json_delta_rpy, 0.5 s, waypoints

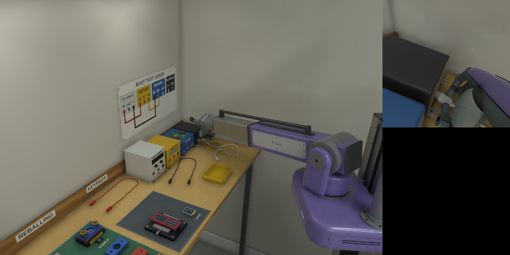R 529 -670 21, 35 -14 -93, -45 -89 -4, 0, tips 18 35 103, 19 61 104, 7 32 70, -8 28 64, -17 31 56. Base. Camera 442 953 845, 8 -91 -41, -100 -9 0

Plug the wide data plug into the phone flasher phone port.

{"arm": {"position": {"x": 3.1, "y": -0.8, "z": 0.6}, "thumb": {"thumb_x": 1.1, "thumb_y": 6.3, "thumb_z": -3.4}, "index": {"index_x": 1.0, "index_y": -6.7, "index_z": -3.5}, "middle": {"middle_x": 0.0, "middle_y": 0.1, "middle_z": 0.0}, "ring": {"ring_x": -0.2, "ring_y": 0.0, "ring_z": -1.6}, "little": {"little_x": 0.7, "little_y": 0.2, "little_z": 1.0}}, "base": {"forward": 0.1, "left": -0.1, "turn_left": 0.0}}
